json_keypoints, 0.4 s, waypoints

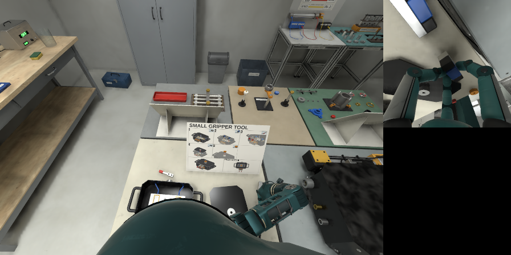R 204 -381 54, -19 11 -97, -98 -1 19, 13, tips 0 -9 145, 24 14 151, -7 4 144. Base. Head -12 52. Camera 104 -16 889, 60 -13 -79, -21 -98 0
{"arm": {"points": [227.4, -394.9, 170.4, 220.4, -381.1, 50.3, 187.7, -381.5, 56.8], "thumb": [0.0, -8.6, 144.6], "index": [24.3, 14.0, 151.5], "middle": [-7.1, 4.1, 144.5]}, "base": [0.0, 0.0, 0.000], "head": [-0.210, 0.907]}

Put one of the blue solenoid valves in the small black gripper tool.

{"arm": {"points": [278.0, -264.0, 186.6, 237.9, -290.8, 76.2, 220.2, -293.6, 85.1], "thumb": [0.0, 2.5, 137.4], "index": [-13.8, -8.1, 124.8], "middle": [11.4, -7.0, 129.1]}, "head": [-0.213, 0.909]}
